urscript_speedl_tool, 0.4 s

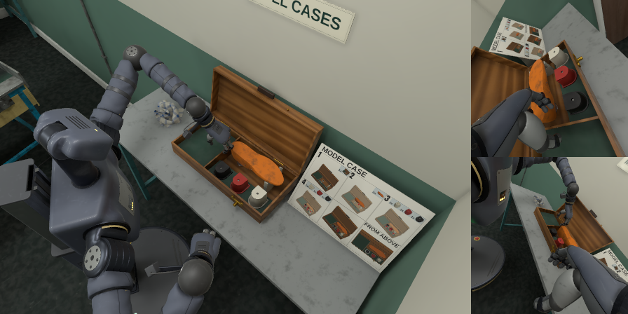R -93 851 267, 0 100 0, 4 0 100, 76, tips 15 1 125, 21 92 126, 4 93 126, -12 93 122, -27 92 108. L -66 971 756, -7 98 21, -90 -15 41, 50, tips 15 -14 124, 24 -79 125, 6 -80 125, -10 -40 66, -22 -39 59. Base. Camera 1122, 0 81 59, 100 0 0

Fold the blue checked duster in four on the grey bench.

speedl(in_tool([0.000, 0.001, 0.000, 0.00, 0.00, 0.00]), a=5) # right
rq_move(53) # right
set_thumb([0.000, 0.000, 0.000]) # right
set_index([0.000, 0.000, 0.000]) # right
set_middle([0.000, 0.000, 0.000]) # right
set_ring([0.000, 0.000, 0.000]) # right
set_little([0.000, 0.000, 0.000]) # right
speedl(in_tool([0.000, 0.003, 0.000, -0.01, 0.00, -0.02]), a=5) # left
rq_move(121) # left
set_thumb([0.000, 0.000, 0.000]) # left
set_index([0.000, 0.000, 0.000]) # left
set_middle([0.000, 0.000, 0.000]) # left
set_ring([0.000, 0.000, 0.000]) # left
set_little([0.000, 0.000, 0.000]) # left
set_base([0.000, 0.000, 0.305])
